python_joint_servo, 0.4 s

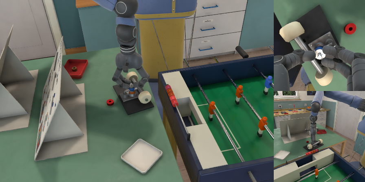R joints 112 33 -121 106 -67 12 -98, 753 -172 821, 1 1 -100, -19 -98 -1, 13, tips 0 -20 158, 15 16 160, -15 16 160. Torso joints 566. Base. Camera 1699 -80 1576, -77 -6 -64, -2 100 -6
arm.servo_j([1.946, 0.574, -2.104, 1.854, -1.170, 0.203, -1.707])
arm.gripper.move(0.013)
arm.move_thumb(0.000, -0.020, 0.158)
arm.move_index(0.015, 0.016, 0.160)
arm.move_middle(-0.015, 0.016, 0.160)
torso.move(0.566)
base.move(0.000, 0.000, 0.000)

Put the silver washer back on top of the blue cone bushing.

arm.servo_j([1.945, 0.574, -2.105, 1.854, -1.170, 0.202, -1.706])
arm.gripper.move(0.011)
arm.move_thumb(0.000, -0.019, 0.158)
arm.move_index(0.015, 0.015, 0.160)
arm.move_middle(-0.015, 0.015, 0.160)
